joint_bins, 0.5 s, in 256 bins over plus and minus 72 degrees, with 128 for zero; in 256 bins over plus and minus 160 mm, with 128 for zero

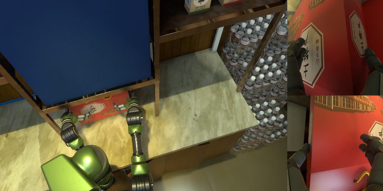R joints -65 56 50 -7 -34 -110, 396 598 234, -19 84 -52, -95 -29 -13, 105, tips 0 -62 145, 12 60 146, -12 60 146. L joints 99 0 140 19 -69 -134, 141 686 214, 64 54 -55, -53 83 19, 126, tips 0 74 145, 12 -71 147, -12 -71 147. Torso joints 572. Camera 171 -152 1571, 22 45 -86, 85 -52 -5

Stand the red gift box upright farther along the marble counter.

125 103 176 98 99 154 181 128 128 128 128 128 128 128 128 128 135 132 121 162 119 108 229 128 127 128 128 128 128 128 128 128 128
